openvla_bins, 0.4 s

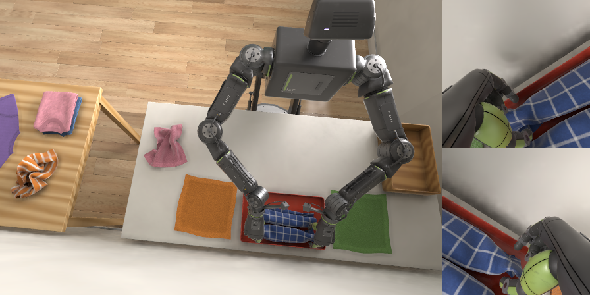R 151 351 1027, 7 37 92, -10 92 -37, 29, tips 15 16 125, 15 77 125, 6 44 74, -10 40 66, -22 39 59. L 375 370 1020, -9 36 93, 10 -92 37, 29, tips 15 -16 124, 15 -77 125, 6 -44 74, -10 -41 66, -21 -39 60. Base. Camera 1125, 0 -29 -96

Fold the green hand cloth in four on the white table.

129 120 112 121 128 128 78 128 128 128 128 128 128 128 128 128 128 128 128 128 128 128 128 119 112 121 126 128 77 128 128 128 128 128 128 128 128 128 128 128 128 128 128 128 128 128 128
